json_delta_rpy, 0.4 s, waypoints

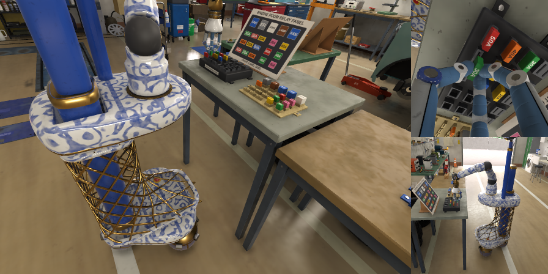R 481 250 948, 0 0 -100, 100 1 0, 3, tips 0 -16 146, 5 3 145, -5 3 146. Base. Camera -129 -655 1254, 44 64 -63, 85 -52 7

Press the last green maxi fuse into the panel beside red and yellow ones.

{"arm": {"position": {"x": 0.7, "y": -0.6, "z": -2.8}, "rotation": {"roll": 0.2, "pitch": -0.1, "yaw": 0.0}, "grip": 0.21, "thumb": {"thumb_x": 0.0, "thumb_y": 26.2, "thumb_z": -16.0}, "index": {"index_x": -30.4, "index_y": -18.0, "index_z": -28.8}, "middle": {"middle_x": 30.8, "middle_y": -18.3, "middle_z": -29.8}}, "base": {"forward": 0.1, "left": 0.0, "turn_left": 0.0}}
